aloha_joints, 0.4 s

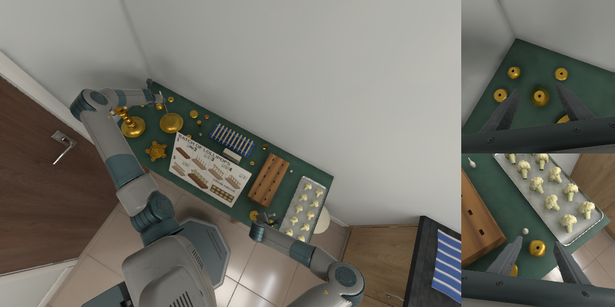R joints 94 4 -130 122 -131 77 -37, 510 -24 73, 49 -10 -87, -20 -98 0, 68. L joints 34 103 -88 82 69 -20 73, 274 934 75, 23 45 -86, 90 -44 1, 76. Torso joints 776. Base. Camera 214 106 1227, 24 25 -94, 87 -49 9
[0.586, 1.800, -1.532, 1.434, 1.212, -0.350, 1.269, 0.60, 1.645, 0.068, -2.269, 2.124, -2.290, 1.348, -0.642, 0.53, 0.776, 0.000, 0.000, 0.000]

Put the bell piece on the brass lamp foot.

[0.579, 1.709, -1.597, 1.354, 1.111, -0.290, 1.389, 0.60, 1.645, 0.067, -2.269, 2.123, -2.289, 1.348, -0.642, 0.53, 0.776, 0.000, 0.000, 0.000]
